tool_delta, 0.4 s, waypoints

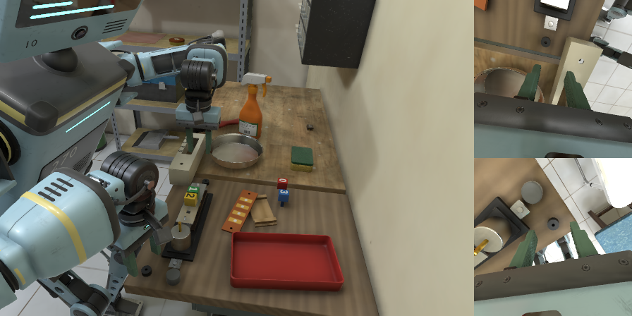R -165 519 411, -1 100 0, -52 0 -86, 53. L -86 457 744, 0 100 0, -99 0 13, 38. Base. Camera 563, 2 55 84, 100 -4 0

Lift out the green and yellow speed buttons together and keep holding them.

R500500477499500556500 L647484495500501500500 B500500500
